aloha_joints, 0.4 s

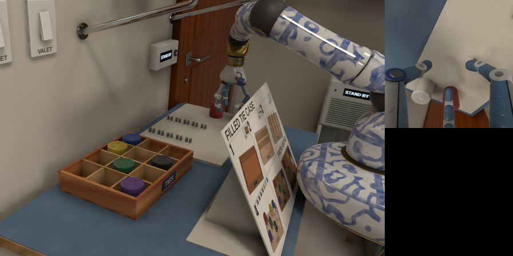R joints -4 66 -66 83 61 72 -71, 513 -290 924, -1 1 -100, 100 3 -1, 68, tips 0 -42 147, 36 21 147, -37 21 146. Torso joints 580. Base. Camera 213 905 1337, 31 -87 -39, -92 -37 10
[-0.067, 1.150, -1.146, 1.455, 1.071, 1.250, -1.235, 0.48, 0.000, -0.042, 0.147, 0.036, 0.021, 0.147, -0.037, 0.021, 0.146, 0.580, 0.000, 0.000, 0.000]

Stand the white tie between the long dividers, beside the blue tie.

[0.214, 1.234, -1.125, 1.170, 1.077, 1.333, -1.270, 0.49, 0.000, -0.043, 0.147, 0.036, 0.022, 0.147, -0.037, 0.021, 0.146, 0.581, 0.000, 0.000, 0.000]
